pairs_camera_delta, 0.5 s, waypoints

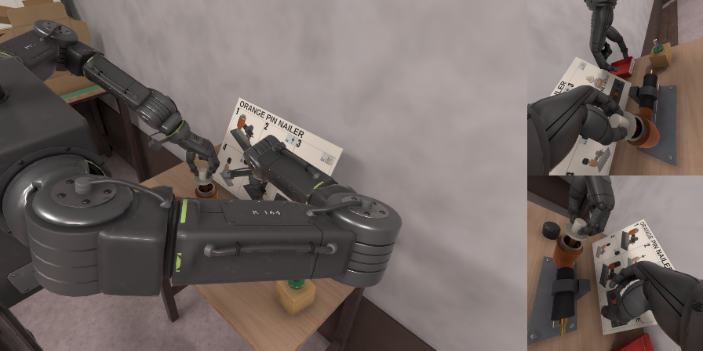R -19 40 871, -1 78 63, -9 -63 77, 31, tips 13 18 104, 20 62 106, 5 61 105, -8 34 56, -18 33 50. L -160 -7 926, -2 78 63, -100 -1 -1, 18, tips 12 -23 104, 21 -52 106, 6 -55 105, -8 -34 48, -18 -34 43. Base. Camera 795, 1 -78 -63

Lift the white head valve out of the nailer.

R: position x=-9 y=-4 z=+3 rotation rx=+0.0 ry=-1.6 rz=-1.2 grip=+1 thumb thumb_x=+0 thumb_y=+0 thumb_z=+0 index index_x=+0 index_y=+0 index_z=+0 middle middle_x=+0 middle_y=+0 middle_z=+0 ring ring_x=+0 ring_y=+0 ring_z=+0 little little_x=+0 little_y=+1 little_z=+0 | L: position x=-42 y=-59 z=+47 rotation rx=+0.0 ry=-0.1 rz=+0.0 grip=-15 thumb thumb_x=+1 thumb_y=-8 thumb_z=-2 index index_x=-1 index_y=+5 index_z=-1 middle middle_x=+0 middle_y=+3 middle_z=-1 ring ring_x=+0 ring_y=-1 ring_z=-1 little little_x=+0 little_y=-1 little_z=-1 | base forward=+0 left=+0 turn_left=+0.0
